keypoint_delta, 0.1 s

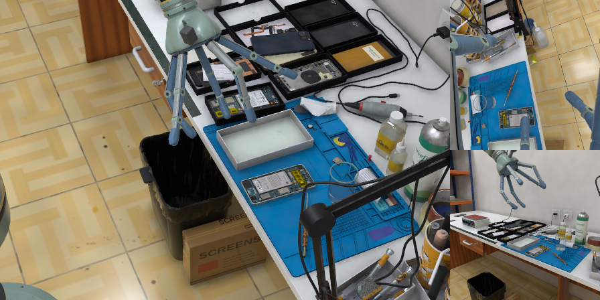R 26 848 892, 40 77 -50, -54 64 55, 126, tips 0 -69 192, 136 -44 168, 40 56 192, -40 56 192, -136 -44 168. Camera 1158, 2 72 69, 100 -3 0

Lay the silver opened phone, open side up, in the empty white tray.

R515498497500512509526498532i503499497m500501500r500501500l497499497
